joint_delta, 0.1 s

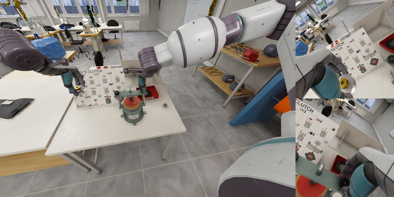R joints -28 126 49 126 59 -69 100, 673 -249 245, 1 2 -100, 93 -37 0, 17, tips 15 39 152, 34 74 154, 9 78 154. L joints 123 46 -88 112 67 -69 52, 748 85 316, 1 -1 -100, -95 31 -1, 49, tips 21 -23 153, 34 -92 154, 9 -92 154. Torso joints 431. Camera 212 -38 630, 65 -35 -68, -47 -88 0

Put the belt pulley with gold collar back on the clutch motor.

R486536514487536418609485t513531489i497486495m499483493 L500499500501499499502485t503476495i499512498m500512497
